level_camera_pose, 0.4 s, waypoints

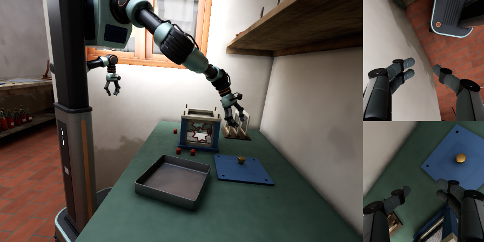R 301 248 898, 50 85 -15, -71 30 -64, 46, tips 0 -32 145, 12 31 146, -12 31 146. L -484 233 1370, 0 100 3, -55 2 -84, 32, tips 0 25 145, 12 -24 147, -12 -24 147. Base. Camera 437, 2 28 96, 100 -7 0
R575562475550585485429530436046t500500500i500500500m500500500 L379558592500600503445502416032t500500500i500500500m500500500 B500500500

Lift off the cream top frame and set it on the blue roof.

R568552492524596490407520468046t500500501i500499501m500500501
